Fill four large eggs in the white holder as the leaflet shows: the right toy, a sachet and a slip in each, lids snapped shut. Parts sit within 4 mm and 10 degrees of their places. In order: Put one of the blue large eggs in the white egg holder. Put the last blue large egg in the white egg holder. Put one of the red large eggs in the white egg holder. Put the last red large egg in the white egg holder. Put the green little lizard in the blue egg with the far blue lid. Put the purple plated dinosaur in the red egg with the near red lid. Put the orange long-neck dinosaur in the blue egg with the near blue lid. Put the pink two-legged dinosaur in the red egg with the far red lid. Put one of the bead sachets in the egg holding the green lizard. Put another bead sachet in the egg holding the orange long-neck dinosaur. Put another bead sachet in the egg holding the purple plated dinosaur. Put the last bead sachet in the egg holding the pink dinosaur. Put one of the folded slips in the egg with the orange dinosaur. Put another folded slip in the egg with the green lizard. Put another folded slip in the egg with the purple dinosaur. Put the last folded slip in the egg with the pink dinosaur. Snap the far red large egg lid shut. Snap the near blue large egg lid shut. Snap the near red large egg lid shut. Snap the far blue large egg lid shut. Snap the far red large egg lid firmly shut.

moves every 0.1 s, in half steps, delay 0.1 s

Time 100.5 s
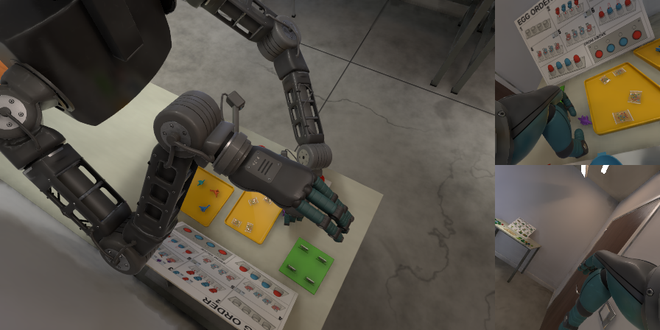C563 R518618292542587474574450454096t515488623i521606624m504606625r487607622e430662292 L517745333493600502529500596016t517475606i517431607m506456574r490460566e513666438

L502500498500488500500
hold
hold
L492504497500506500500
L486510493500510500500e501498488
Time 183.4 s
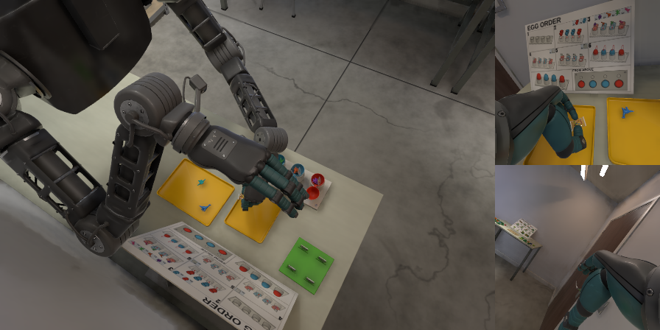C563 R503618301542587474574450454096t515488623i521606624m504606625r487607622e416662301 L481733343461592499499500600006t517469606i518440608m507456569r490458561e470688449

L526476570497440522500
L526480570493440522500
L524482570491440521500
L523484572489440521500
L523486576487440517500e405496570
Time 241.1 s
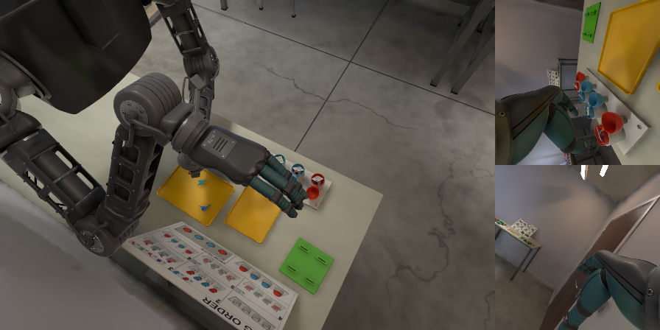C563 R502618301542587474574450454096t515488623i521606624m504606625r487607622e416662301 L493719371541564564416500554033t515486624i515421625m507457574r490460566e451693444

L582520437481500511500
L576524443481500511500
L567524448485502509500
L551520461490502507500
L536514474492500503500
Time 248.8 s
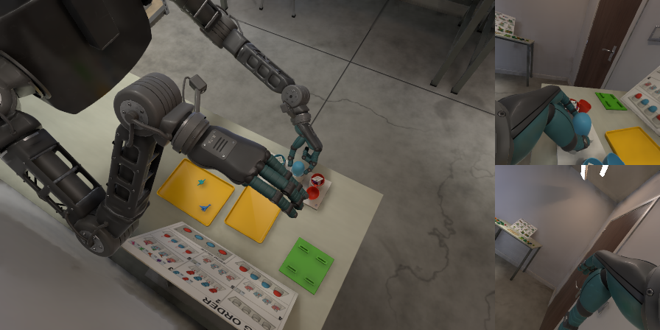C563 R502618301542587474574450454096t515488623i521606624m504606625r487607622e415662301 L525732365460565435415500553025t517481625i515427625m507457569r490459561e465686476

Lt499502500i500496500m500500504r500501504
Lm500500504r500501504
Lm499500503r500500503
L500490500
L500480500r500500501
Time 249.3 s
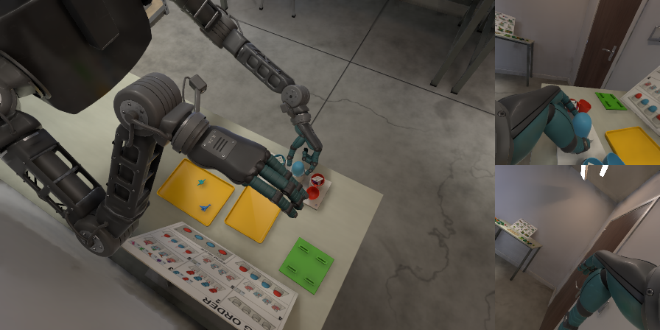C563 R502618301542587474574450454096t515488623i521606624m504606625r487607622e415662301 L525732365460565435415500553031t516485625i515422625m506457573r490460565e465686476

L500470498506500496500
L500462496512500493500t499502500i500498500
L501456490523498485500
L501456486535498480500
L502462474544496475500
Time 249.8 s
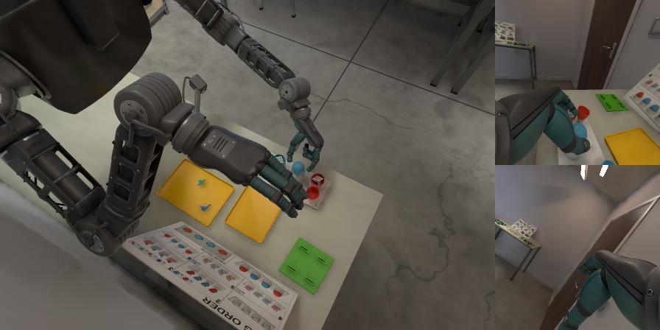C563 R503618301542587474574450454096t515488623i521606624m504606625r487607622e415662301 L526723365465575444415500552033t515486625i515420625m506457574r490460566e467685477

L506472466548496471500
L509482460550496469500
L509492460550496469500
L509500458550496469500
L509506458552496471500
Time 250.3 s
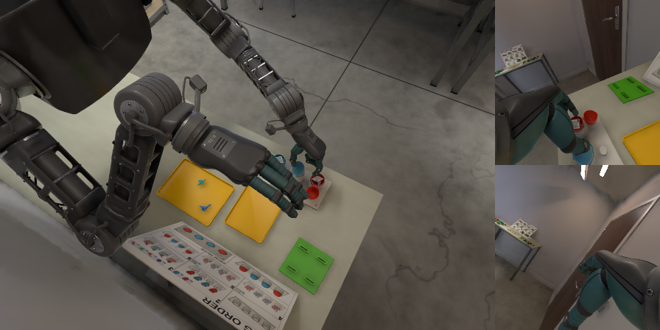C563 R503618301542587474574450454096t515488623i521606624m504606625r487607622e415662301 L528719357490598482413500549034t515487625i515420625m506457574r490460566e474685462

L507508458552496471500
L507510458552496471500
L507514458552496473500
L509518456552496473500
L509520460546496475500
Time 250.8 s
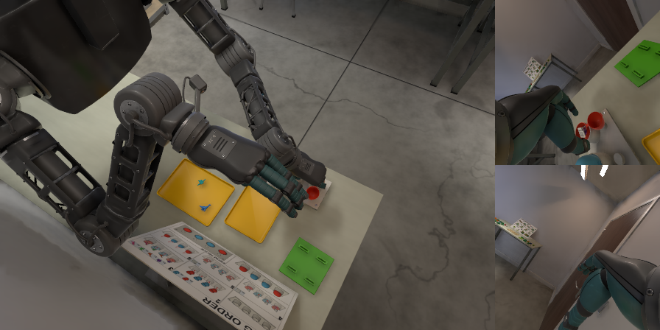C563 R502618301542587473574450454096t515488623i521606624m504606625r487607622e415662301 L531721347515594529411500546034t515487625i515420625m506457574r490460566e480681436

L506522466539496480500
L503522478531498486500
L501518486521498489500e497474454
L500510496510500495500e503484478
hold
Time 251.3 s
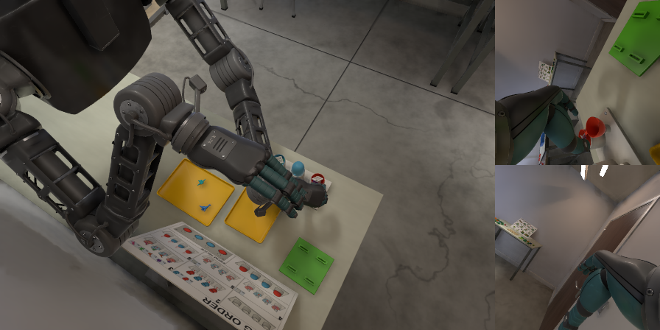C563 R502618301542587473574450454096t515488623i521606624m504606625r487607622e416662301 L533726342527578556410501544034t515487625i515420625m506457574r490460566e479672415

hold
L500502500
L500504500
L502512504498502498500
L501520508498504498500
L501526510498504498500
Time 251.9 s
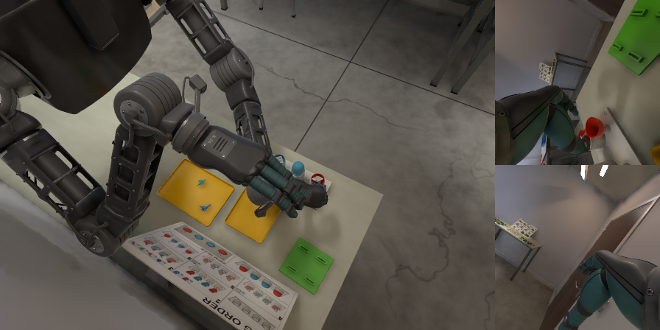C563 R503618301542587474574450454096t515488623i521606624m504606625r487607622e415662301 L534727342528578555410501545034t515487625i515420625m506457574r490460566e479672414

L502526506498504498500
L500526502
L500526502500502500500
L500520500
L500514500
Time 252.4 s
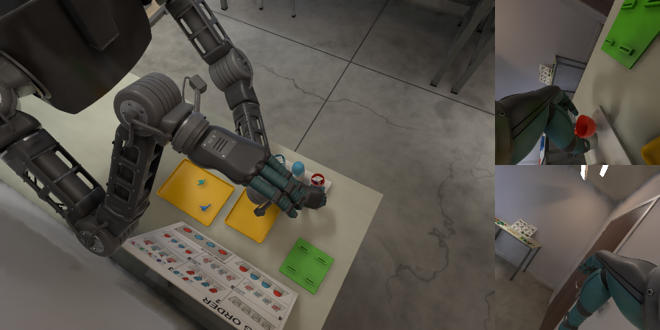C563 R502618301542587474574450454096t515488623i521606624m504606625r487607622e415662301 L534733343531579554412502547034t515487625i515420625m506457574r490460566e478673416

L500506498
hold
hold
Lt500494500i500505500
hold
Li500505500
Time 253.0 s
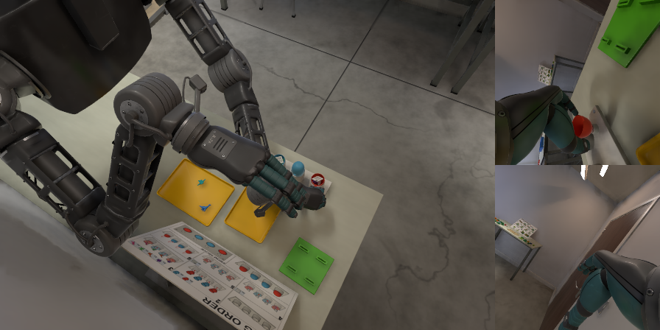C563 R502618301542587474574450454096t515488623i521606624m504606625r487607622e415662301 L534735343531579554412502547032t515486625i515421625m506457574r490460566e477673415

Lt500495500i500505500
Lt500495500i500505500
Lt500495500i500505500
Lt500498499i500502499
Lt500496499i500505499m500500498r500500498
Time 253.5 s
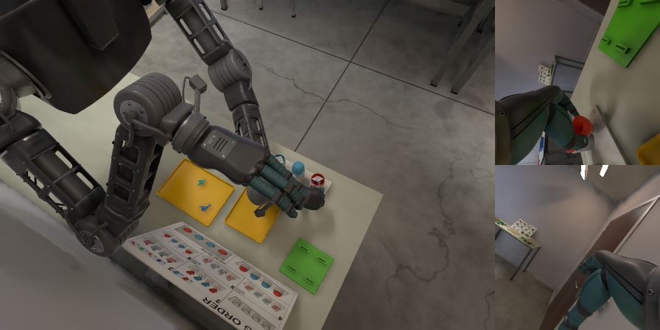C563 R502618301542587474574450454096t515488623i521606624m504606625r487607622e415662301 L534735343531579554412502547022t515479625i515427626m506457574r490460566e477673415

Lm501500497r500500497
Lt500494499i500505499
Lm500500497r500499497
hold
hold
L500498500492500505500
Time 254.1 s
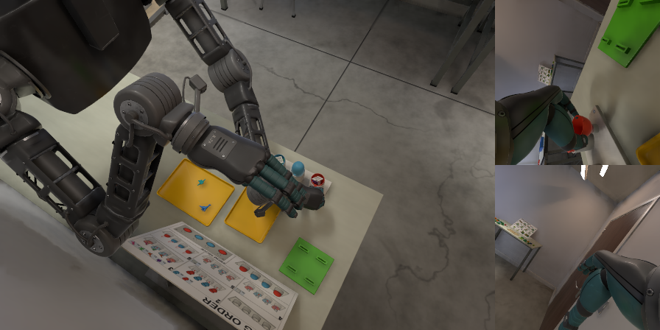C563 R502618301542587474574450454096t515488623i521606624m504606625r487607622e415662301 L534735343531579554412502547022t515479624i515427625m506457570r490459561e477673415

L500494502481500511500
L502490506471502516500
L502488506463504520500
L501486508456504523500
L503486508452504527500e511520577
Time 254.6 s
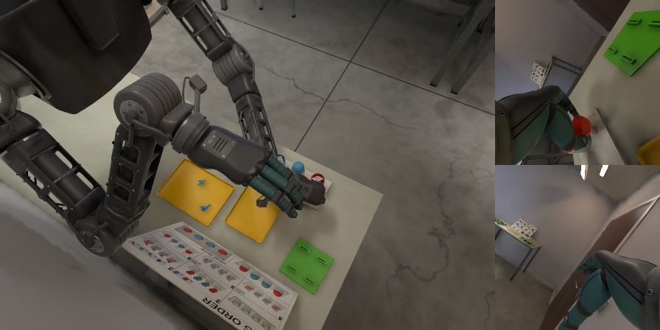C563 R502618301542587474574450454096t515488623i521606624m504606625r487607622e415662301 L533734343522590536412502548022t515478624i515427625m506457569r490459561e479677426

L505486510450504529500e507516579
L505486512450504529500e501514576
L505488512450504531500
L505490514450504531500
L507492514450504531500
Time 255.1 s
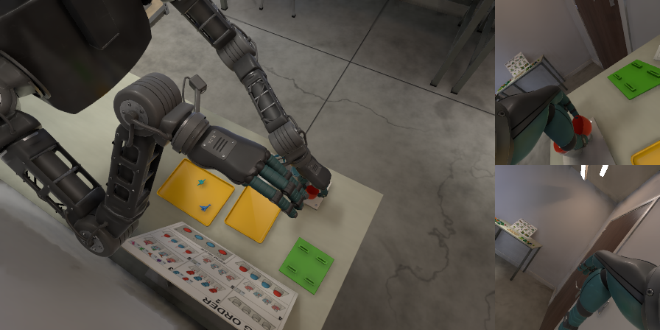C563 R502618301542587474574450454096t515488623i521606624m504606625r487607622e415662301 L533731344497600493414501551022t515478624i515427625m506457569r490459561e480682446

L507494516450504531500
L509496517450504533500
L509498517450504533500
L511500517452502531500
L511502517456500527500e500498524
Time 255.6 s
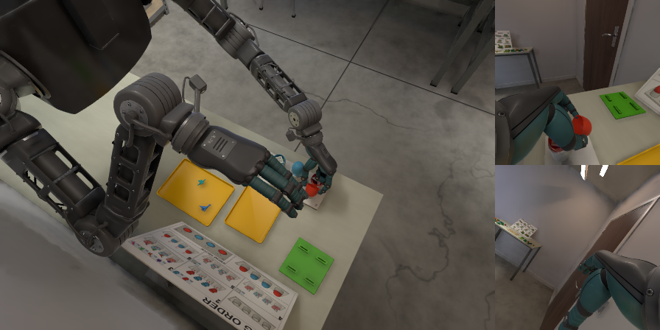C563 R502618301542587474574450454096t515488623i521606624m504606625r487607622e415662301 L534729346471584455416500553022t514478624i515427625m506457569r490459561e479682460

L509500515473498516500e501498516
L509498513490498507500
L509498513
L509500513
L507502514
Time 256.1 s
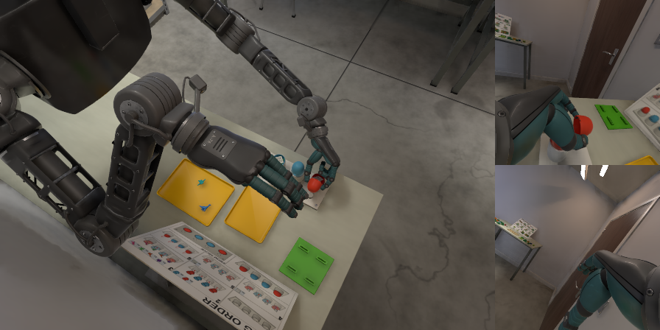C563 R502618301542587474574450454096t515488623i521606624m504606625r487607622e415662301 L536727350459564435415500553022t515478624i515427625m506457569r490459561e480682464

L507504512
L507504512
L507506510
L505508510
L505508510
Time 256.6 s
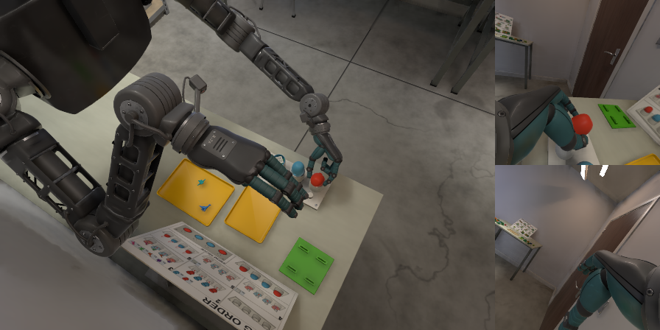C563 R502618301542587474574450454096t515488623i521606624m504606625r487607622e415662301 L538728353459565435415500553022t515478624i515427625m506457569r490459561e480681465

L505510510
L505512508
L504512504
L502508502
L502506502
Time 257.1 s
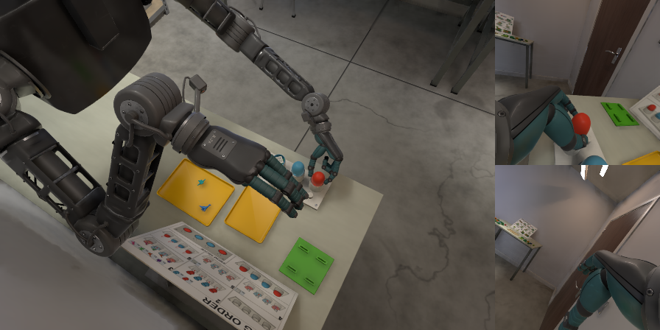C563 R502618301542587474574450454096t515488623i521606624m504606625r487607622e415662301 L540731356459565435415500553022t515478624i515427625m506457569r490459561e479682465

L502506502
L502506502
L502506502
hold
hold
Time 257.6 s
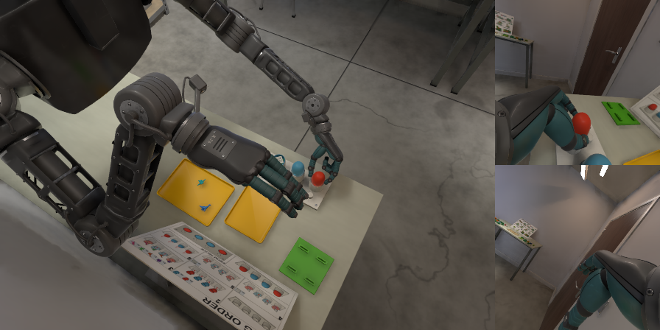C563 R502618301542587474574450454096t515488623i521606624m504606625r487607622e415662301 L540732356459565435415500553022t516479624i515428625m506457569r490459561e479682465

hold
Lt499497500i501502500
Lt501500500i500499500
Lt500502500i500498500
Lt500504500i500496500
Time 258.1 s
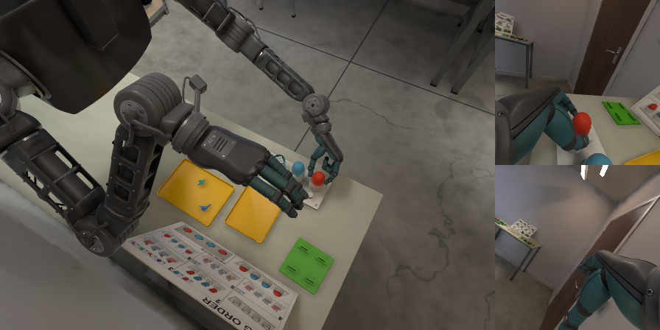C563 R502618301542587474574450454096t515488623i521606624m504606625r487607622e415662301 L540733356459565435415500553023t516480625i516427625m506457569r490459561e479682464

Li500496500
Lt500504500i500498500m500500501r500500501
Lt499502500i500499500m500500503r500501503
Li500499501m500500504r500501504
L500494500
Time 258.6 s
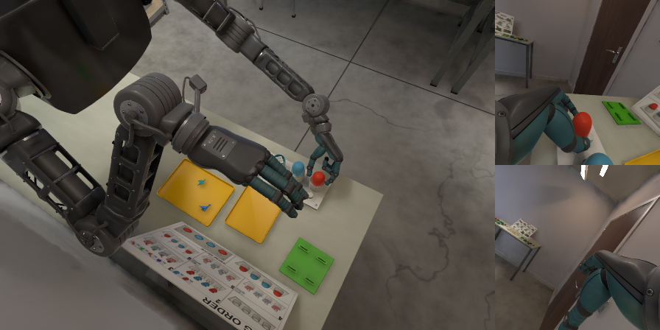C563 R502618301542587474574450454096t515488623i521606624m504606625r487607622e415662301 L540733356459565435415500553030t516484625i515423625m506457570r490459562e479682464

L500486500i500499500m500500502r500500502
L498474500502500498500
L498460500506500494500
L492448497517502489500t500502500i500498500
L486440497529502482500
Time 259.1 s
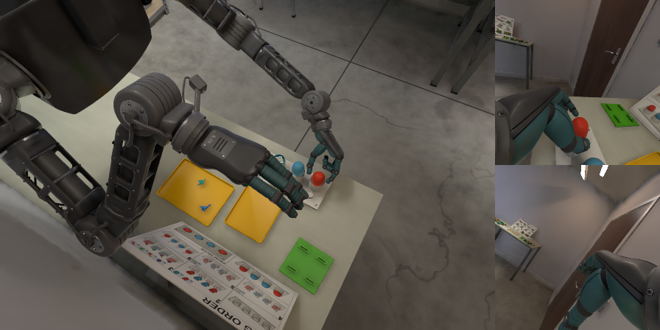C563 R502618301542587474574450454096t515488623i521606624m504606625r487607622e415662301 L540728356461567437415500553031t516485625i515422625m506457574r490460566e480680467

L472444498540500474500
L458456499546500471500
L448476501550500469500
L446490503550500469500
L446502501548500469500
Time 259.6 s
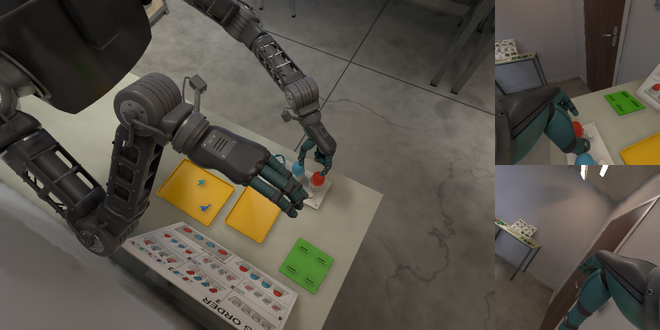C563 R502618301542587474574450454096t515488623i521606624m504606625r487607622e415662301 L532716357478591466416500554033t516487625i515420625m506457574r490460566e484677470

L444512498550500469500
L444518498550500469500
L446522499550500469500
L444526500550500469500
L442526500550500469500
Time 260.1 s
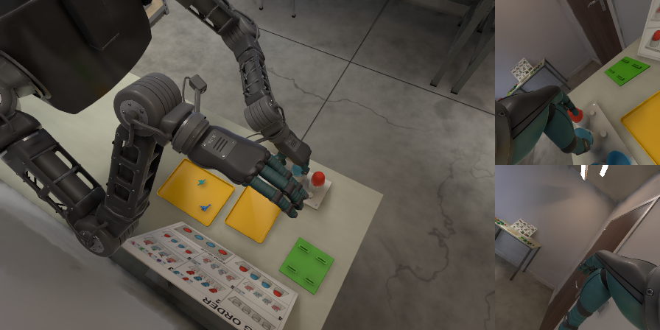C563 R503618301542587474574450454096t515488623i521606624m504606625r487607622e415662301 L519719359507599509416501553033t516487625i515420625m506457574r490460566e484680459

L442528500548502471500
L444528500544502475500
L452524503535500478500
L464516502525500484500
L478510503515500491500
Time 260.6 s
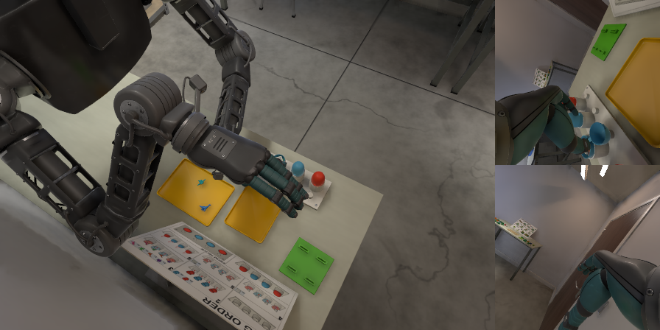C563 R502618301542587474574450454096t515488623i521606624m504606625r487607622e415662301 L506724360529585544416501554033t516487625i515420625m506457574r490460566e479682443

L490506501
L498502500502500500500
L500500500
hold
Le490506501
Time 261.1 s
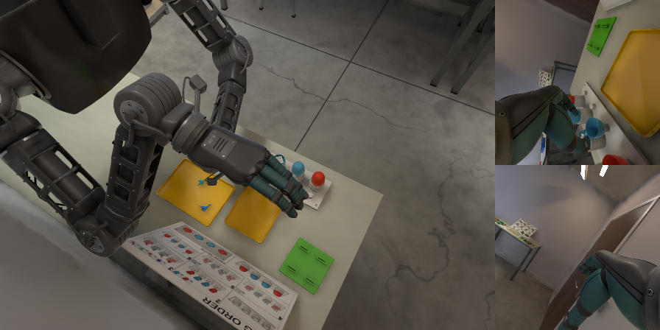C563 R502618301542587474574450454096t515488623i521606624m504606625r487607622e415662301 L502726361534579551416501554033t516487625i515420625m506457574r490460566e478683440

L500502500e464522504
Le442532504
Le432534502
Le428530499
L500500500e424526497
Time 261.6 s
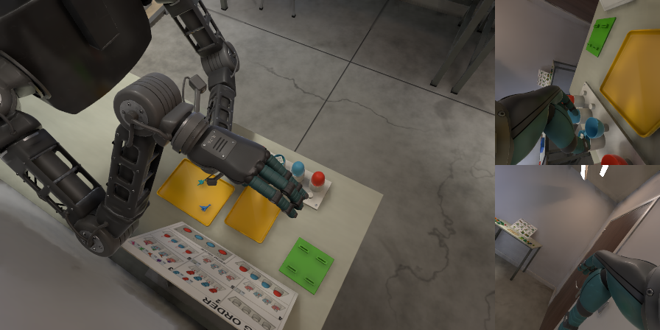C563 R502618301542587474574450454096t515488623i521606624m504606625r487607622e416662301 L502726361533579551416501554033t516487625i515420625m506457574r490460566e467688441

L498502500e422520493
Le434514494
hold
hold
hold
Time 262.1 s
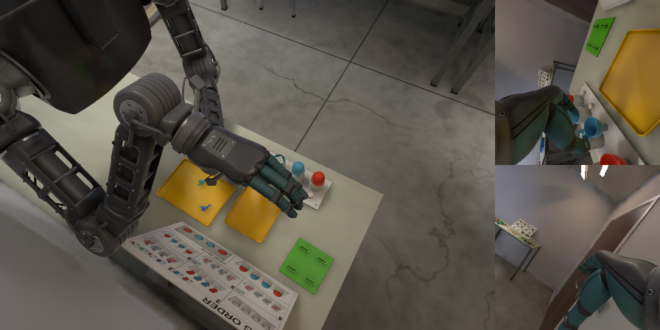C563 R502618301542587474574450454096t515488623i521606624m504606625r487607622e415662301 L502726361533579551416501554033t516487625i515420625m506457574r490460566e451693439

L504508504
L505518508502502502500
L507522508
L506524504
L502526502
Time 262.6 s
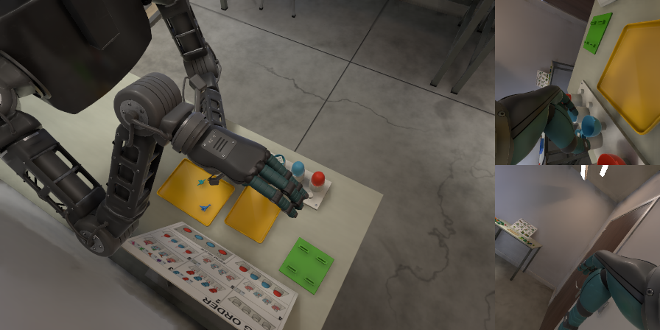C563 R503618301542587474574450454096t515488623i521606624m504606625r487607622e415662301 L503729362534579552416500555033t516487625i515420625m506457574r490460566e451693440

L500524502
L500518502
L500512502
L500506500
hold
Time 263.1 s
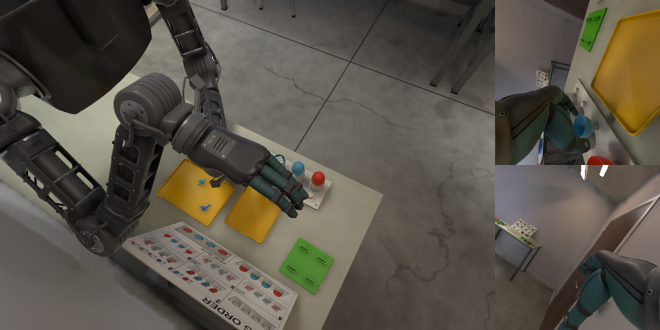C563 R502618301542587474574450454096t515488623i521606624m504606625r487607622e415662301 L503734362533579552416500555033t516487625i515420625m506457574r490460566e451693441

hold
L500500500t500494500i500505500
hold
Li500505500
Lt500495500i500505500
Lt499496500i499505500
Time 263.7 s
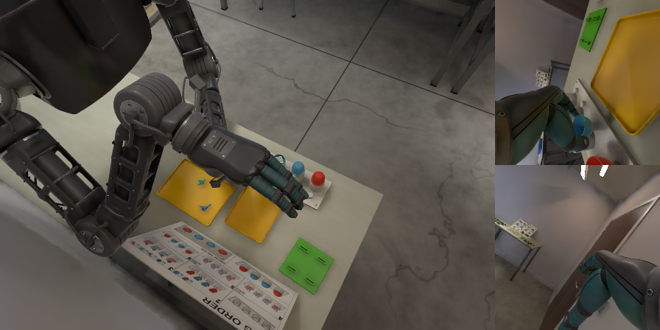C563 R502618301542587474574450454096t515488623i521606624m504606625r487607622e415662301 L503735362533579552416500555026t516481625i515425625m506457574r490460566e451693441

Lt499496500i499505500
Lt500497499i500503499
Lt500496499i501504499m500500498r500500498
Lt500494499i501506499m500500497r500500497
Lm500500497
Lm500500497r500500497
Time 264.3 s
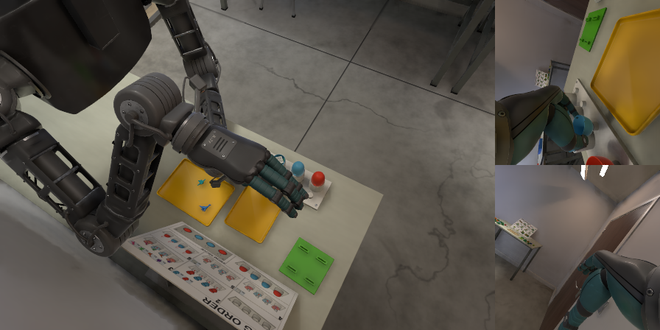C563 R502618301542587474574450454096t515488623i521606624m504606625r487607622e415662301 L503735362533579552416500555022t515479625i515428625m506457572r490460564e451693441

hold
hold
L500498500492500505500
L502494500481500511500e509502523
L504488504473500518500e528498540
L506486504465498522500e543494553
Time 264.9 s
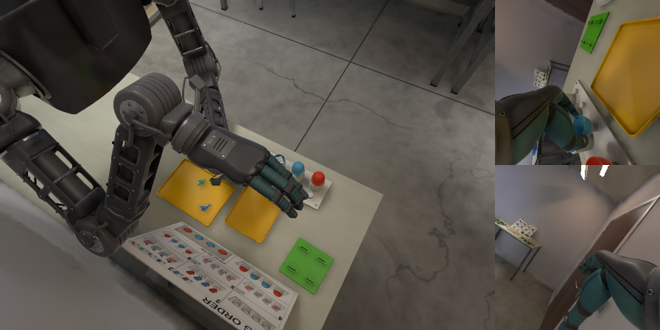C563 R502618301542587474574450454096t515488623i521606624m504606625r487607622e415662301 L503734362530583547416500555022t515479625i515428625m506457569r490460561e451693443

L506486504458498527500e536494560
L504486506456500529500e514496563
L503484508452500531500e496498566
L505486510450498531500e490498565
L507488512450498531500
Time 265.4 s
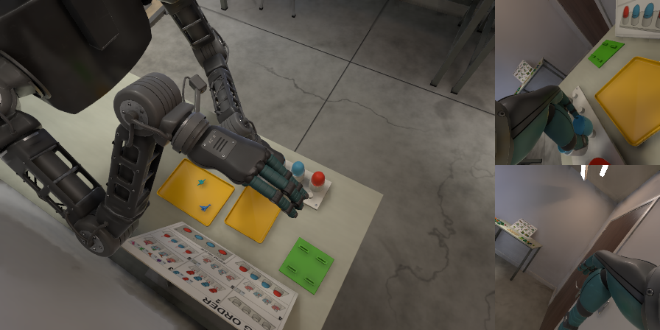C563 R502618301542587474574450454096t515488623i521606624m504606625r487607622e415662301 L503731362507599512416500554022t515479625i515428625m506457569r490460561e457692459

L509490513450500531500
L509490513450500531500
L509492515450500531500
L509494515450500531500
L509498515450500531500
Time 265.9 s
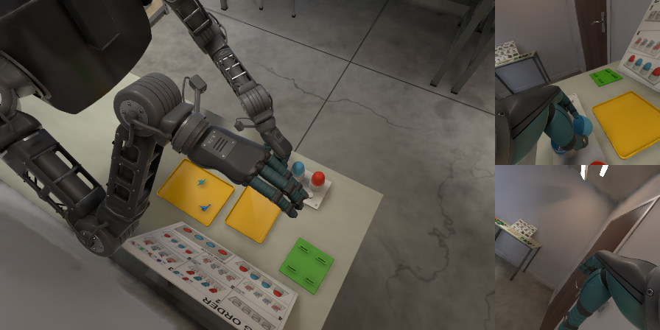C563 R502618301542587474574450454096t515488623i521606624m504606625r487607622e416662301 L504728364479592467416500554022t515479625i515428625m506457569r490460561e454690476

L509500515452500531500
L509500517456500529500t502494499m500499499r500499499e531468550
L511496515471498518500e528474536
L511494513
L505496510
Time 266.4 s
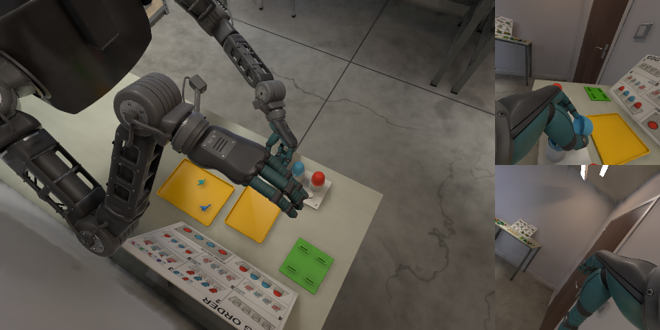C563 R502618301542587474574450454096t515488623i521606624m504606625r487607622e415662301 L506727367460567437416500554022t515479625i515428625m506456568r490459561e459683488

L505498512
L509500515t499494499
L509502513
L507506512
L507506512
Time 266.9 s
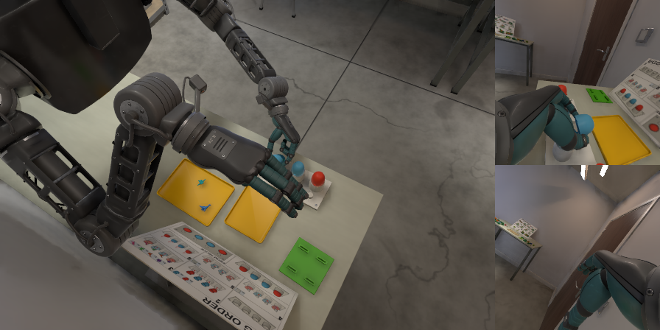C563 R502618301542587474574450454096t515488623i521606624m504606625r487607622e415662301 L508727371460565435415501553022t516479625i515428625m506456568r490459560e460681491

L507508512
L507510510
L505512508
L505510508
L506508506
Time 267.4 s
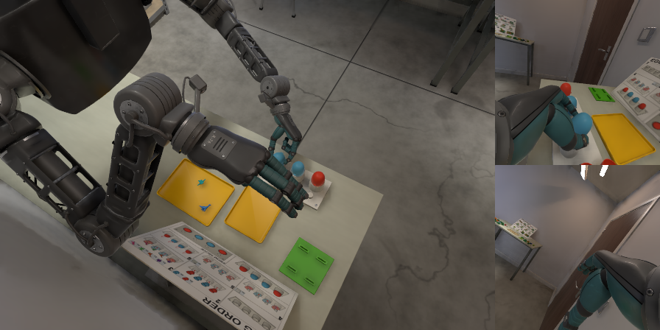C563 R502618301542587474574450454096t515488623i521606624m504606625r487607622e415662301 L510729374460565435415500553022t516479625i515428625m506456568r490459560e462680493

L504508504
L502508502
L502506502
L502504500
L502504500
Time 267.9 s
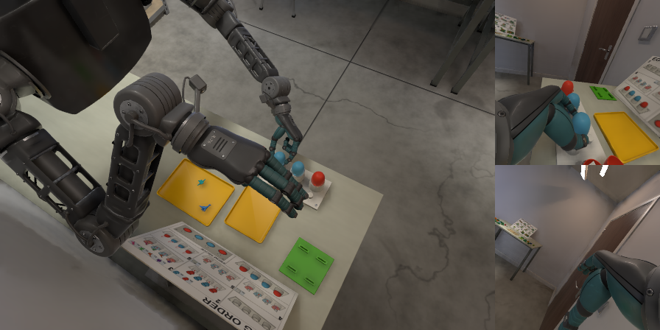C563 R502618301542587474574450454096t515488623i521606624m504606625r487607622e415662301 L511731375460565435415500553022t516479625i515428625m506456568r490459560e462680493

Lt498494499
hold
hold
Lt499497500i500503500
Lt501500500i500499500
Lt500502500i500498500
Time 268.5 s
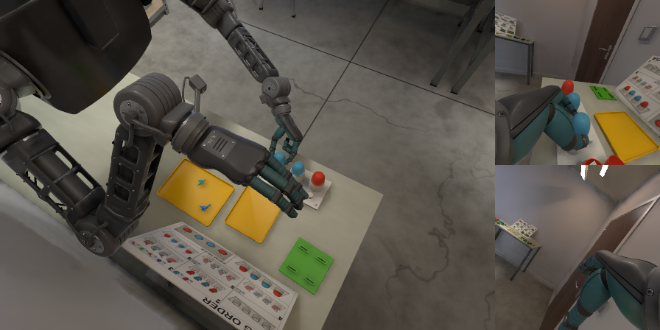C563 R502618301542587474574450454096t515488623i521606624m504606625r487607622e415662301 L511732375460565435415500553022t516479625i515428625m506456568r490459560e462680493

Lt500504500i500496500
Lt499505500i500494500m500500502r500500501
Li500496500m500500504r500501503
Lt499502500m500501504r500501504
Lm500500504r500501504
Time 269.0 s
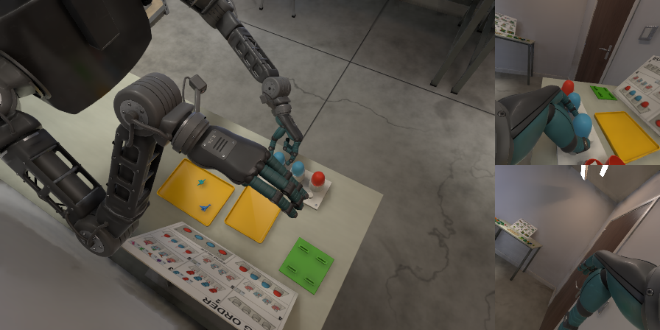C563 R502618301542587474574450454096t515488623i521606624m504606625r487607622e416662301 L511732375460565435415500553031t516485625i515422626m506456570r490459561e462680493

L500496500
L500486500r500500502
L500472500502500498500t500499500
L498460498508500497500
L498448496519502489500t500501500i500498500
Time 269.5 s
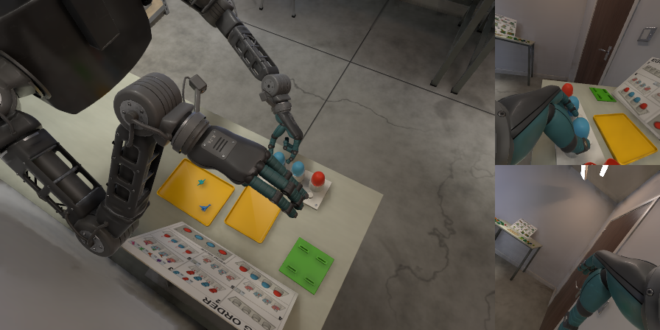C563 R502618301542587474574450454096t515488623i521606624m504606625r487607622e416662301 L511728375461566436415501553031t515485625i515422626m506456574r490460566e462679493

L499440492529502482500
L501436486540502474500
L501434480550502469500
L506442470554502465500
L511458459554502463500
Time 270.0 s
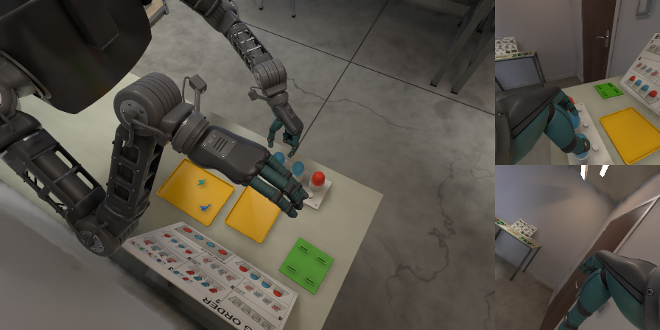C563 R502618301542587474574450454096t515488623i521606624m504606625r487607622e415662301 L511714373473587459416500554033t515486625i515420626m506456574r490460566e466681488

L511480449554502465500
L511500447554502465500
L511518447554502465500
L511530447554502463500
L509536446554502463500
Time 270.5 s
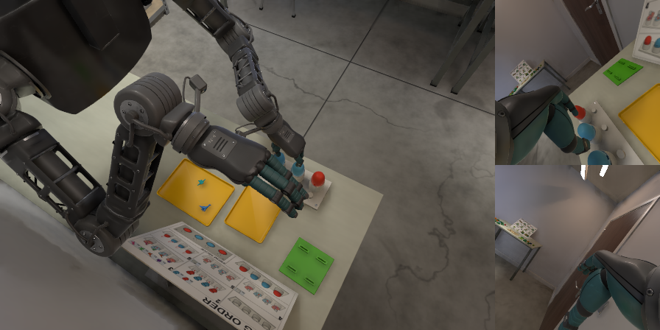C563 R503618301542587473574450454096t515488623i521606624m504606625r487607622e416662301 L516711361507599512417500556033t515486625i515420626m506456574r490460566e479683461

L509540448554504463500
L511544455550504467500
L509546460542502471500
L506542470533502478500
L503536484523502483500
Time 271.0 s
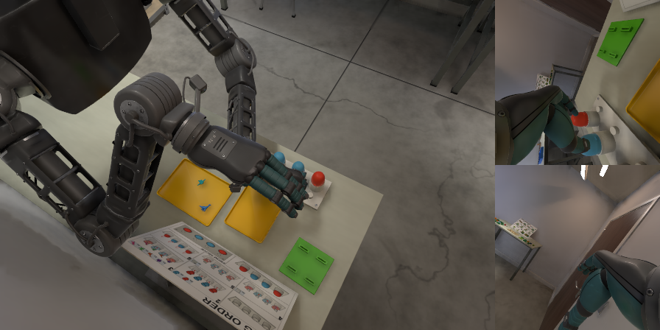C563 R503618301542587473574450454096t515488623i521606624m504606625r487607622e416662301 L520721350536577552418499557033t515486625i515420626m506456574r490460566e480679432

L502526494513502491500
hold
hold
L500500500500500500500
hold
hold
